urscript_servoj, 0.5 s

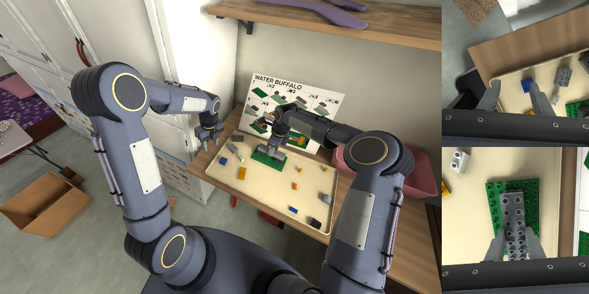R joints -11 62 18 63 -38 69 -41, 582 -17 895, 0 0 -100, 99 -16 0, 31. L joints -4 26 -6 100 -22 56 71, 465 244 951, 0 0 -100, 86 -52 0, 47. Torso joints 511. Base. Camera 45 29 1519, 58 23 -78, 37 -93 0
servoj([-0.1994, 1.0812, 0.3151, 1.1042, -0.6547, 1.2030, -0.7243]) # right
rq_move(184) # right
servoj([-0.0750, 0.4601, -0.0971, 1.7373, -0.3768, 0.9768, 1.2343]) # left
rq_move(147) # left
set_torso([0.511])
set_base([0.000, 0.000, 0.0000])

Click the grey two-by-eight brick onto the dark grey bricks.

servoj([-0.1976, 1.0948, 0.3100, 1.1053, -0.6590, 1.1831, -0.7226]) # right
rq_move(206) # right
set_base([0.000, 0.000, 0.0004])
